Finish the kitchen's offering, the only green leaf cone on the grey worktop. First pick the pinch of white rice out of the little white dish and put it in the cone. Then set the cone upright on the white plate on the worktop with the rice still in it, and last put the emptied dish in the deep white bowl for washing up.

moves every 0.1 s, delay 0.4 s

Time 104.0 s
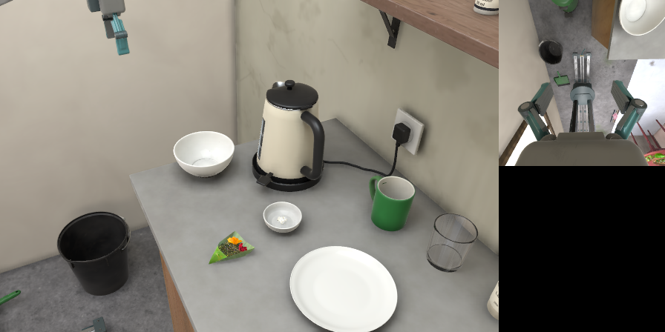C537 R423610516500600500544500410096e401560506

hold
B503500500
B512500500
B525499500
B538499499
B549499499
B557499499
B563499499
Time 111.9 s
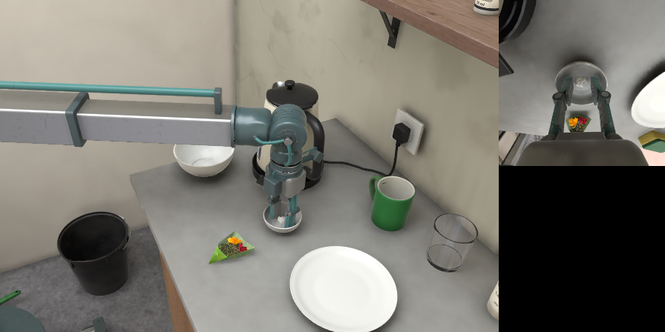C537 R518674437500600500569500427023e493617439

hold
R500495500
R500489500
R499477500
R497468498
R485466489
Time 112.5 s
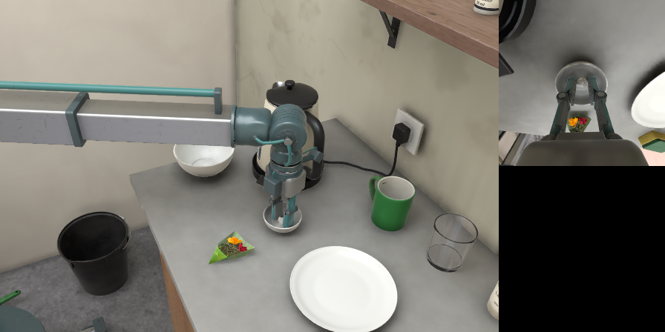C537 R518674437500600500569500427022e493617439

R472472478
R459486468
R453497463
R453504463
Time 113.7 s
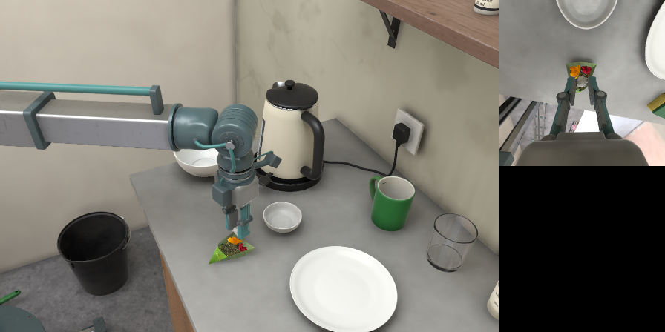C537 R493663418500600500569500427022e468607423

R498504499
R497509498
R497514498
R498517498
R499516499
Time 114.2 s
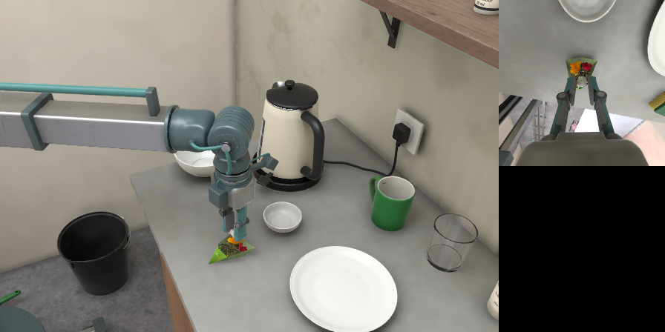C537 R492663417500600500569500427022e468608422

R500513500500500500510
R500507500500500500508
R500503500
hold
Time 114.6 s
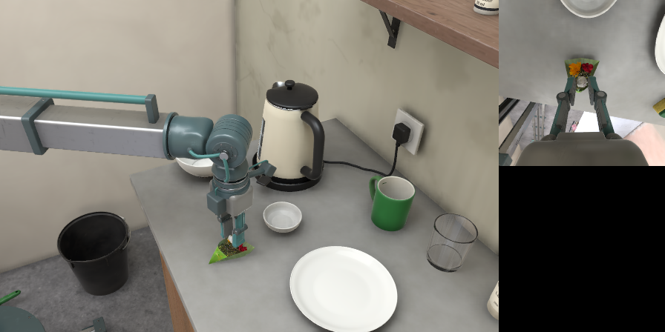C537 R491668417500600500569500427022e467612422

R500500500500500500525
R500498500
R500496500
R500495500
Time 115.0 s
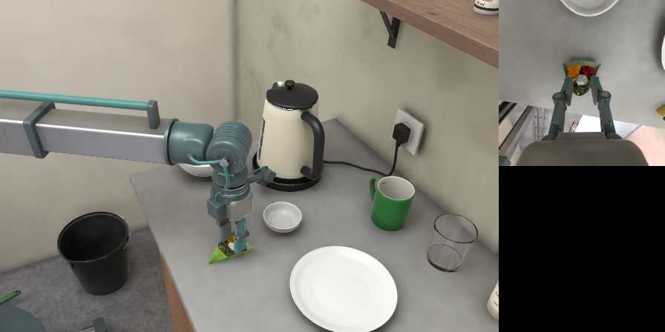C537 R491670417500600500569500427030e467614422

R500494500500500500519
hold
hold
hold
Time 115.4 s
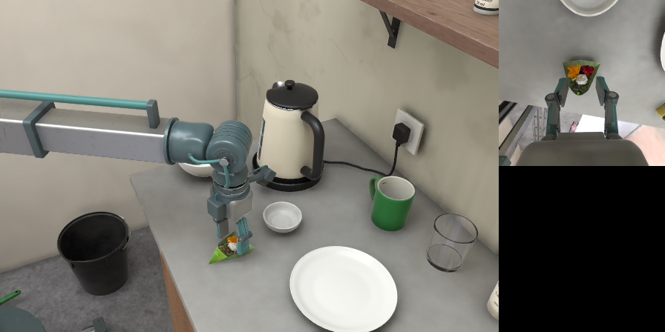C537 R491669417500600500569500427057e467613422

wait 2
R499504500
R499509500
R499516500
R499520500500499500500
R500520500
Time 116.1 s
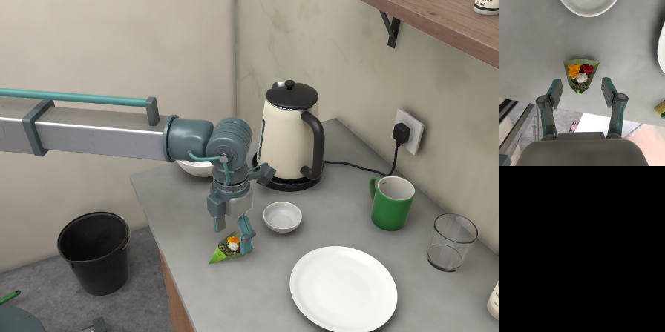C537 R491668417500600500569500427068e467612422

R500517500
R500513500
R500510500
R500506500
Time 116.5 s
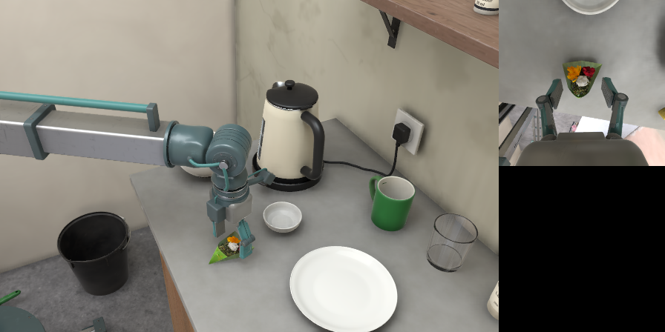C537 R491673417500600500569500428068e466617422

hold
R500501500
R500500500500500500493
hold
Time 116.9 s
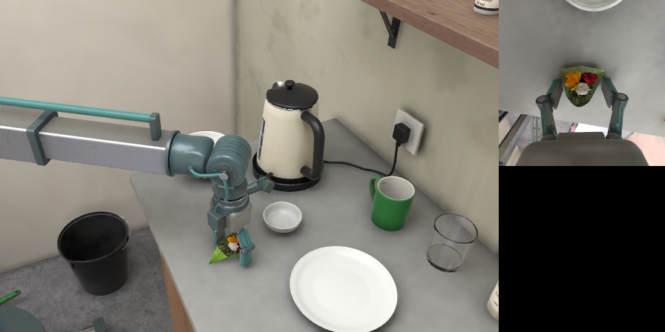C537 R491678417500600500569500428068e467621422

R500500500
hold
hold
hold
hold
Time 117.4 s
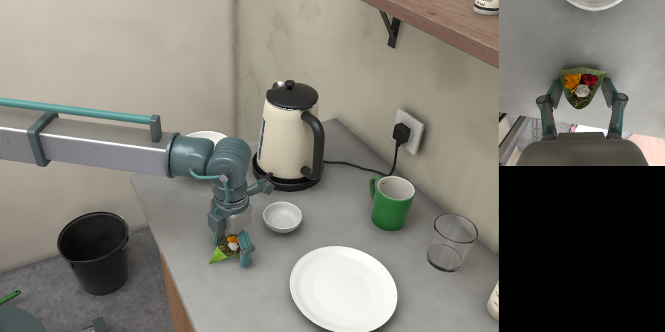C537 R491678417500600500569500428066e467621422

hold
R500500500500500500494
R500499500500500500490
hold
R500499500500500500491
hold
R500501500500500500497
hold
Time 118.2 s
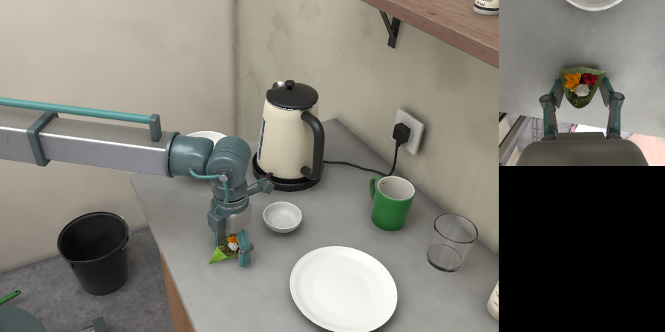C537 R491678417500600500569500428059e466620422

hold
hold
hold
hold
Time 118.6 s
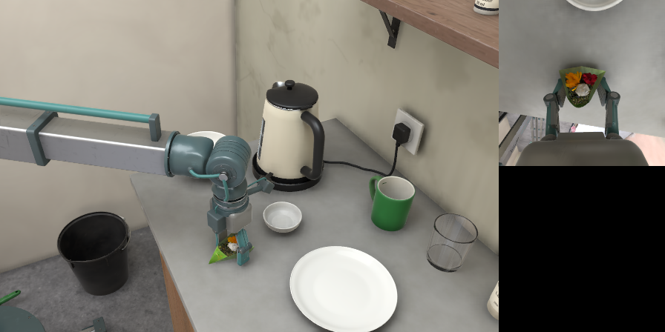C537 R491678417500600500569500428052e466620422

R500499500
R500496500
R500493500
R500489500
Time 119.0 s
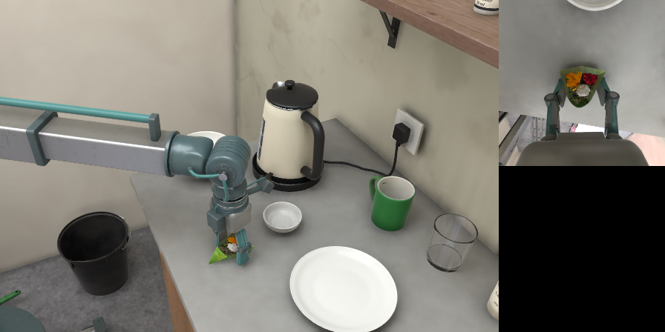C537 R491678417500600500569500428050e466620422

R500486500
R500484500
R500486500
R500489500
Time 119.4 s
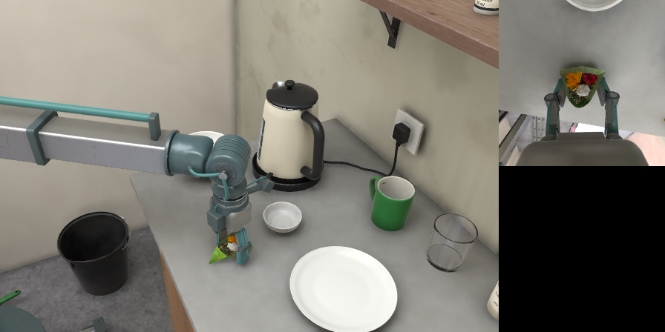C537 R491676417500600500569500428050e466619422

hold
hold
hold
hold
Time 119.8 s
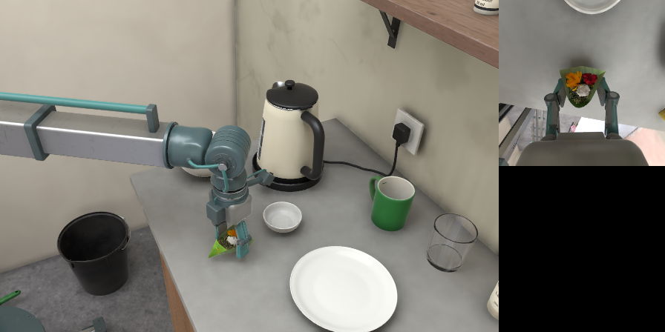C537 R491671417500600500569500428050e466614422

R503499499
R506497498
R511494495
R517491492
R525490488
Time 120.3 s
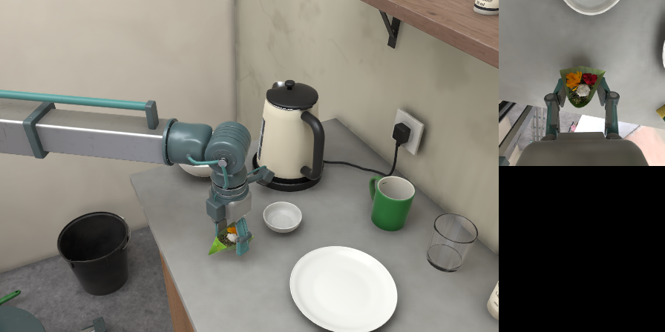C537 R491670417500600500569500428050e466614422

R533490484
R542493481
R548496478
R552498476
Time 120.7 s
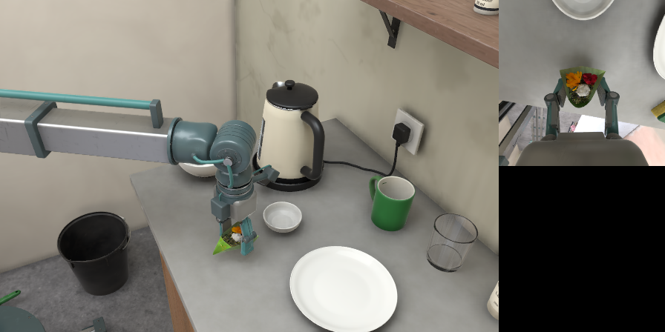C537 R495668415500600500569500428050e472612419

R554500475
R554500475
R554501475
R553500475
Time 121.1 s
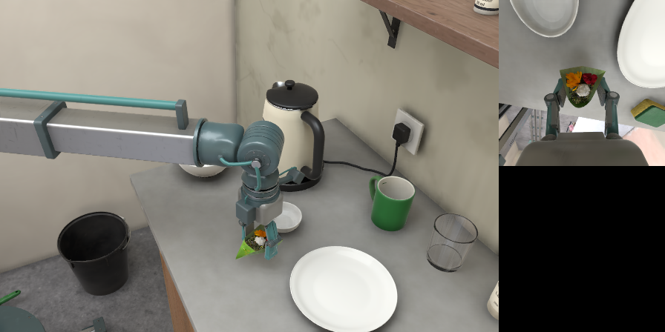C537 R509666408500600500569500428050e487610413

R552501476
R548505478
R541511481
R528518487
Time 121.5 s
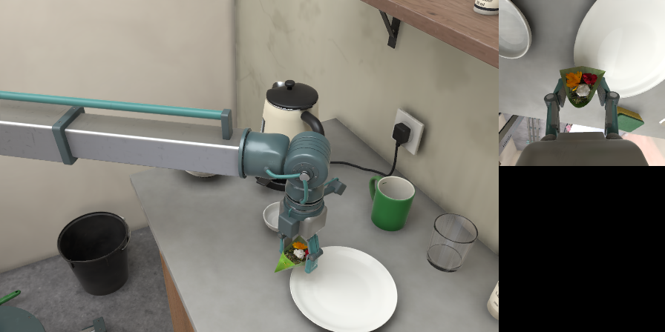C537 R527666400500600500569500428050e505610404

R516522493
R506520497
R502516499
R500512500
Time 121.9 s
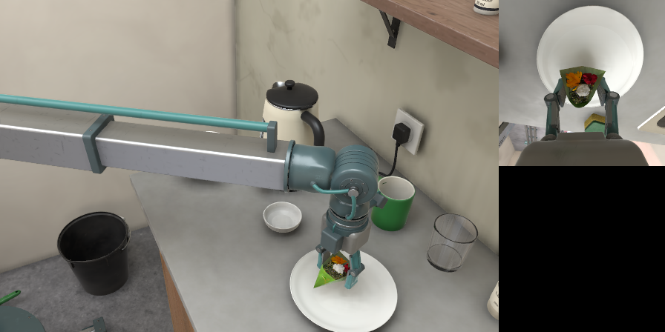C537 R543668392500600500569500428050e520612398

R500509500500500500503
hold
R500502500500500500507
hold
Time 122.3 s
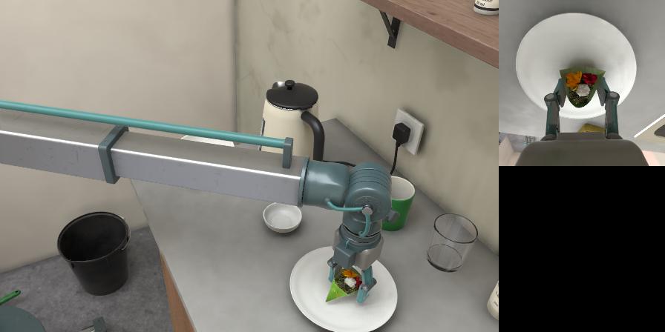C537 R546674391500600500569500428050e522618397

R500500500500500500510
hold
hold
hold
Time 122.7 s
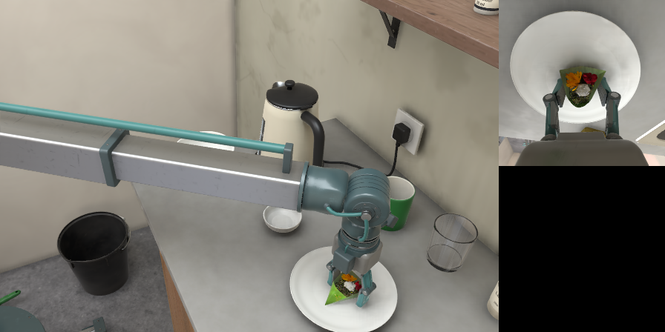C537 R546676391500600500569500428058e522619397

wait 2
R500495500
R500489500500500500529
R500476500
R498465502
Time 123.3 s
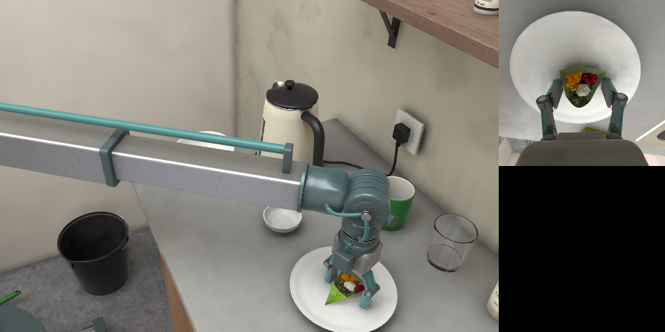C537 R546676391500600500569500428067e522619397

R493458512
R485459524
R476473539
R470490549
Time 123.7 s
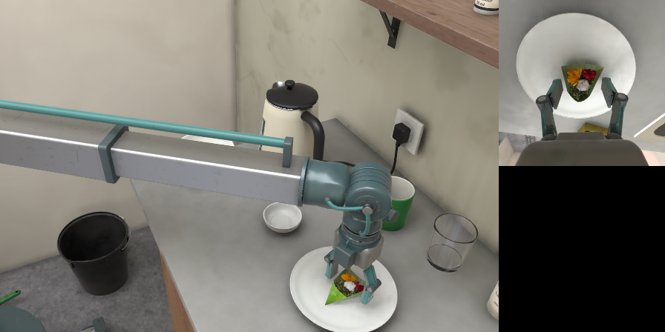C537 R546670391500600500569500428075e521613397

R466502555
R465507556
R465508557
R466507556
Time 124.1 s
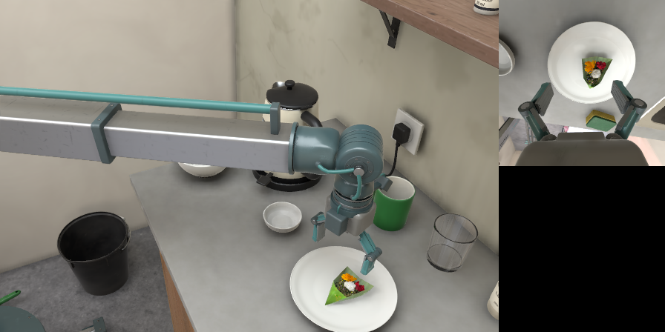C537 R539659402500600500569500428096e515604407

R468507552
R472506547
R478505536
R485504527
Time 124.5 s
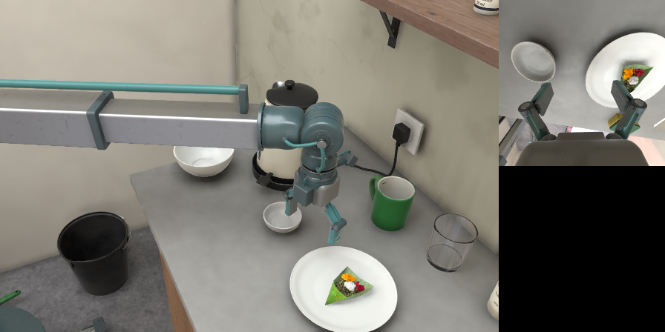C537 R527662421500600500569500428096e503606425

R491502515
R495501508
hold
hold
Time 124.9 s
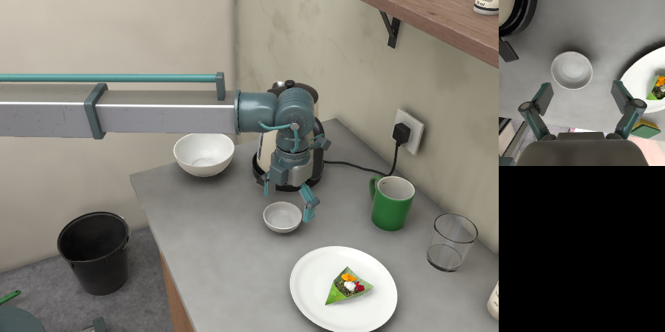C537 R519663435500600500569499428096e494608438

hold
hold
R500506500
R500512500
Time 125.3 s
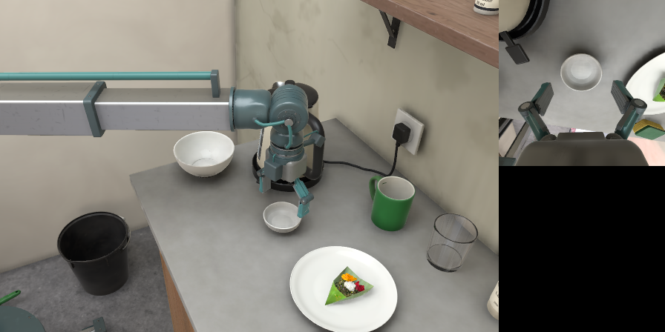C537 R518664437500600500569500428096e493608439

R500520501
R500524501
R499524501
R499519500
R500511500
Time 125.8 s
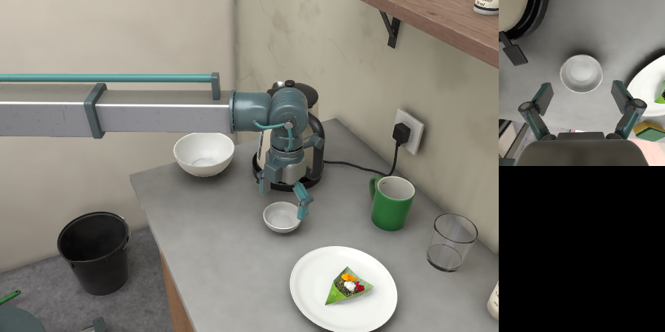C537 R518667437500600500569500428096e493611439

R500505500
hold
R500500500500500500483
hold
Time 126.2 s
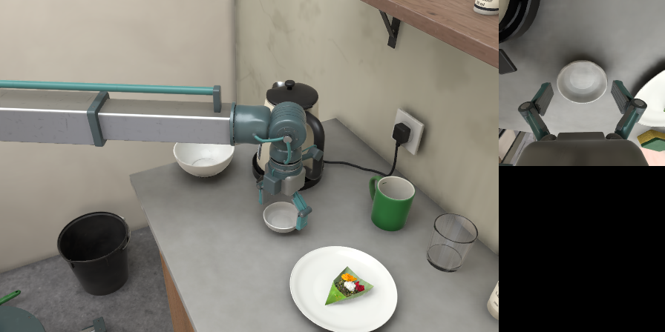C537 R518674437500600500569500428096e493617439

hold
hold
hold
hold
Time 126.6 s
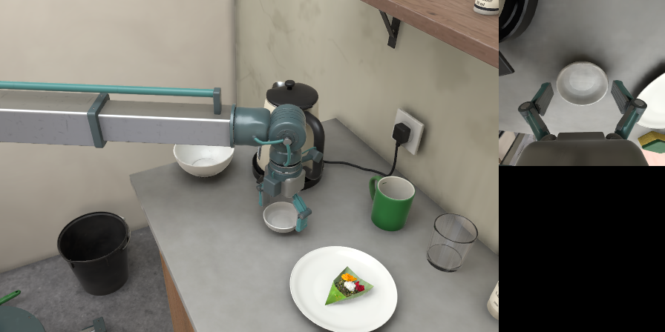C537 R518674437500600500569500428092e493617439

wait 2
R500495500
R500487500
R500473500
R499460501
R494448505
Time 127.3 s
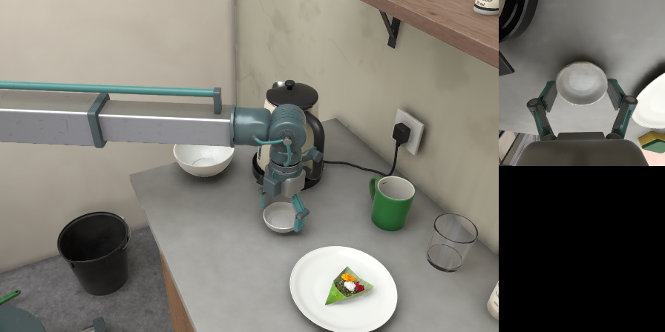C537 R518674437500600500569500428083e493617439

R486444512
R471456523
R458474534
R449490541
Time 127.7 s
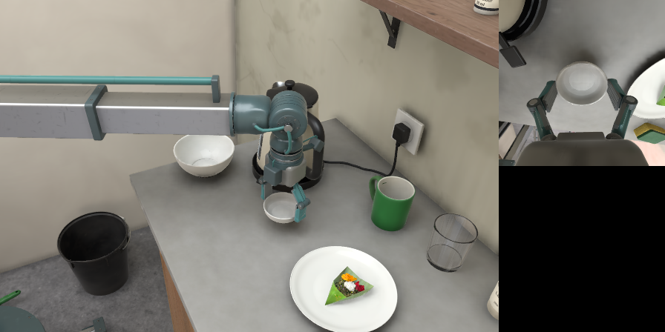C537 R517662438500600500569500428083e492607440

R446497544
R447499546
R450500549
R453501552
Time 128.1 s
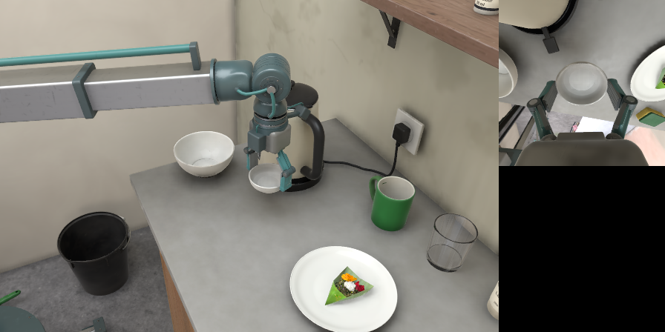C537 R505651447500600500569500428083e481597449

R457502555
R460502554
R464502550
R471502541
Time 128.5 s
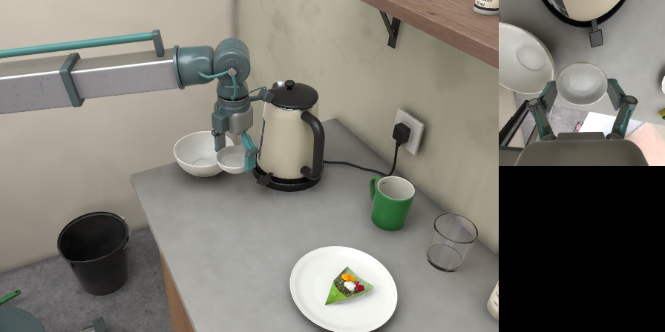C537 R488651464500600500569499428083e463597463

R478501531
R487501519
R494500510
R498500504
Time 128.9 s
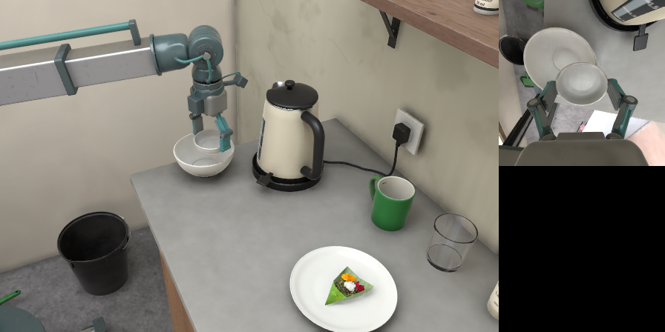C537 R476652481500600500569499428083e451598478

hold
hold
hold
R500504500
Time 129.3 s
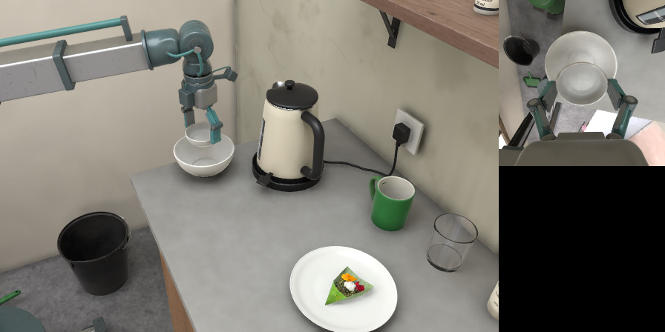C537 R472652486500600500569500428083e448598482

R500510500
R500520500
R500529500
R500536500
R500538500
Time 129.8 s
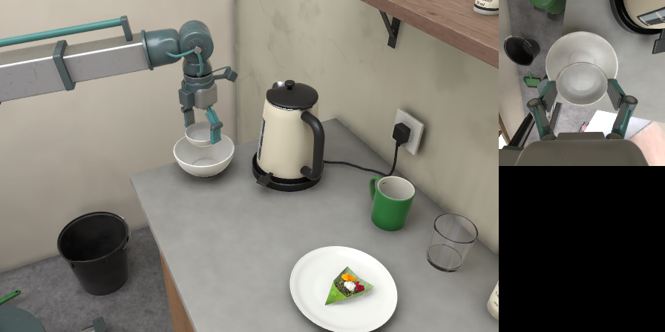C537 R472653486500600500569500428083e448599482

R500532500
R499524499
R500516499
R500512500500500500510
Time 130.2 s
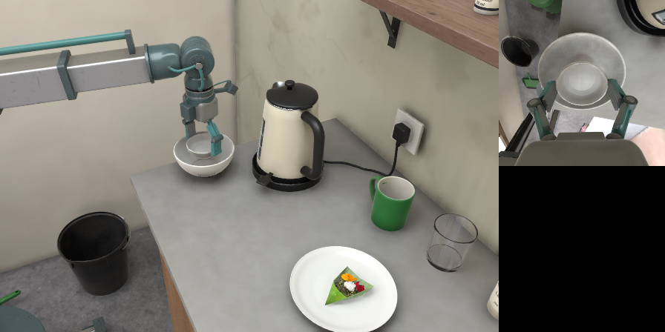C537 R472664486500600500569500428083e448608482

R500507500500500500509
hold
hold
hold
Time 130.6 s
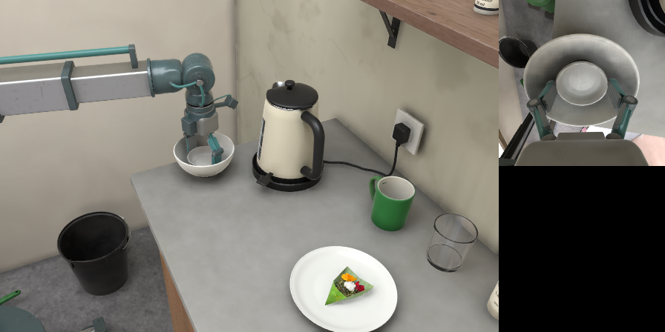C537 R472671486500600500569500428083e448615482

hold
hold
hold
R500495500
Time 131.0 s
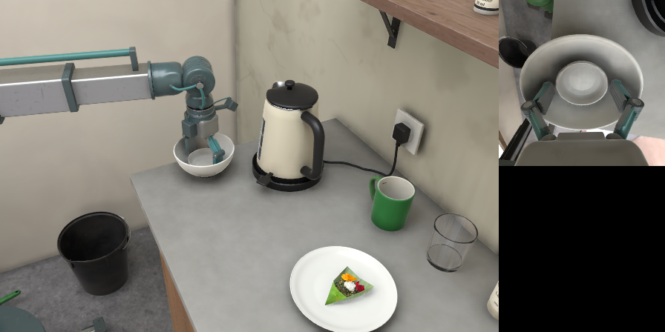C537 R472672486500600500569500428093e448615482

R500490500
R500478500
R500468500
R499455500
R495448499
R485446496
R475450493
